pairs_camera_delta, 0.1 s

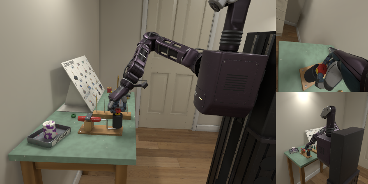R -89 90 708, -6 95 31, -77 15 -62, 12, tips 13 22 90, 14 56 91, 5 38 53, -8 35 48, -18 34 43. Base. Camera 400, 7 -95 -30

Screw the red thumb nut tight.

position x=-1 y=-1 z=+1 rotation rx=-2.2 ry=+28.3 rz=+9.5 grip=-12 thumb thumb_x=+2 thumb_y=+8 thumb_z=-3 index index_x=+2 index_y=-11 index_z=-4 middle middle_x=+0 middle_y=+0 middle_z=+0 ring ring_x=-1 ring_y=+1 ring_z=-1 little little_x=+0 little_y=+0 little_z=+0 | base forward=+0 left=+0 turn_left=+0.0
